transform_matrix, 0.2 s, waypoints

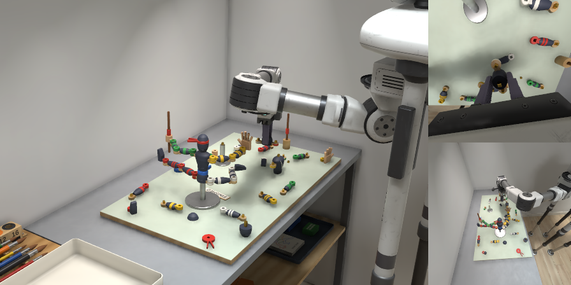R 696 -144 126, -1 1 -100, 34 -94 -1, 31. Base. Camera -317 1373 866, 59 -71 -38, -77 -64 1
matrix: 0.941 0.339 -0.014 0.696 0.339 -0.941 0.005 -0.144 -0.012 -0.010 -1.000 0.126; gripper: 0.031
base: 0.000 0.000 0.000

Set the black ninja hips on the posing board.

matrix: 0.757 0.654 -0.010 0.728 0.654 -0.757 0.010 -0.128 -0.002 -0.014 -1.000 0.127; gripper: 0.000
